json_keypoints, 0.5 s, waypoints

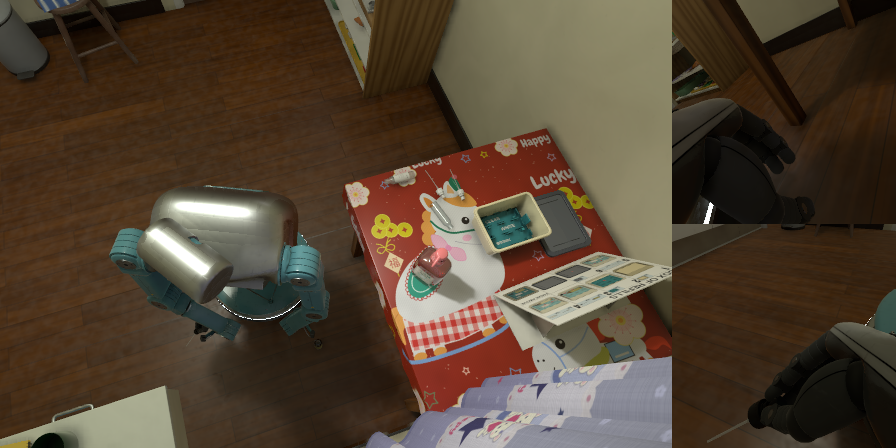R 300 -199 273, 38 -51 -77, -88 -46 -13, 4, tips 15 36 124, 21 54 126, 4 55 125. L 150 275 190, -10 26 -96, 93 -32 -18, 36, tips 15 -21 124, 21 -72 126, 4 -72 125. Base. Camera 513 334 2061, -38 -1 -93, -9 100 3
{"right": {"points": [254.1, -137.4, 365.7, 310.4, -193.4, 274.9, 289.1, -204.5, 271.8], "thumb": [15.0, 35.5, 124.3], "index": [21.5, 54.2, 125.9], "middle": [3.8, 55.3, 125.4]}, "left": {"points": [162.5, 244.0, 305.2, 176.5, 266.1, 184.8, 124.3, 283.9, 195.0], "thumb": [14.9, -21.0, 124.1], "index": [20.7, -72.2, 125.5], "middle": [4.0, -72.0, 125.0]}, "base": [0.0, 0.0, 0.000]}

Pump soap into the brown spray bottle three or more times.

{"right": {"points": [254.1, -137.3, 365.8, 308.6, -194.4, 274.9, 291.0, -203.6, 272.3], "thumb": [14.6, 48.7, 120.1], "index": [20.5, 46.1, 122.8], "middle": [4.4, 48.3, 122.2]}, "left": {"points": [162.3, 243.9, 305.1, 176.3, 265.9, 184.6, 124.1, 283.7, 194.9], "thumb": [15.0, -20.8, 124.2], "index": [20.8, -72.4, 124.7], "middle": [4.0, -72.1, 125.0]}, "base": [34.0, 20.1, -0.181]}
